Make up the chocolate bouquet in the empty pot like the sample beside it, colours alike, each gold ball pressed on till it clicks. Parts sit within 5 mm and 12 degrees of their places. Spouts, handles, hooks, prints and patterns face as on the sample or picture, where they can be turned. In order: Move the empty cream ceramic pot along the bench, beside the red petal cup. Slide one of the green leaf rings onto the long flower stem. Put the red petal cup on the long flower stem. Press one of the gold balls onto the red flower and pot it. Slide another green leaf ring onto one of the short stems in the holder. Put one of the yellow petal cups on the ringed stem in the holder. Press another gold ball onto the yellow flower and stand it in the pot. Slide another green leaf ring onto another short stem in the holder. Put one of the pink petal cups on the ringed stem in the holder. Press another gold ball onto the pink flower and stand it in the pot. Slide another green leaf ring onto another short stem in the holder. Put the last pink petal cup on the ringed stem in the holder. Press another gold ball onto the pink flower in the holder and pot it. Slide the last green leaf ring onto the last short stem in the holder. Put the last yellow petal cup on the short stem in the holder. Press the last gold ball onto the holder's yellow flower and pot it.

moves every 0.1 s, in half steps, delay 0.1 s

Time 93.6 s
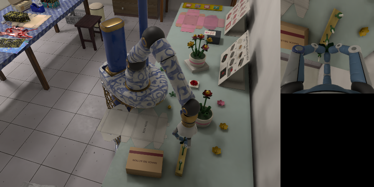C544 R540727398500600499591500459010t500486632i511506632m490505633e505615452

R501522498487500501500
R502522501488500501500
R500518500491500500500
R500518500
R500516500
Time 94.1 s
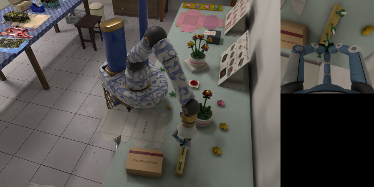C544 R540731397499600492591498459010t500486632i511506632m490505633e507615453

R500520500
R500526500
R499528502
R499524502i498499499m501499499
R500514500t500501500i499500500
